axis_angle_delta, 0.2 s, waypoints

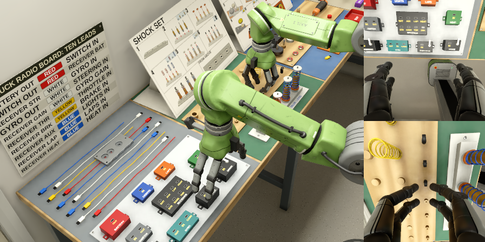R 616 -140 46, -1 0 -100, -100 2 1, 21, tips 19 -18 146, 18 19 147, -18 18 146, -18 -18 147. L 472 311 152, 0 0 -100, 0 -100 0, 126, tips 18 74 147, 18 -74 147, -18 -74 147, -18 74 147. Base. Camera 117 815 910, 49 -54 -69, -79 -61 -8

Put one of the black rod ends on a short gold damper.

right position: 0.0 -0.1 0.0; rotation: -0.09 -0.86 0.49 0.6; gripper: 2.1; index: 0.0 0.0 0.0; middle: 0.0 0.0 0.0; ring: 0.0 0.0 0.0
left position: -0.1 0.1 0.0
base: -0.1 0.0 0.0
